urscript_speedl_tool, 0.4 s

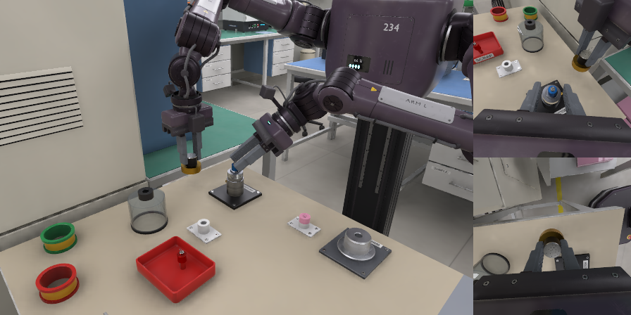R -109 363 744, 1 100 0, 76 0 65, 28. L 5 346 690, -77 62 -16, -20 0 98, 38. Base. Camera 437, 0 44 90, 100 -1 0

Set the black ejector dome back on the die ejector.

speedl(in_tool([-0.022, 0.009, -0.084, 0.02, 0.00, -0.63]), a=5) # right
rq_move(221) # right
speedl(in_tool([0.041, -0.084, -0.157, -0.09, 0.03, 0.05]), a=5) # left
rq_move(168) # left
set_base([0.000, 0.000, 0.000])
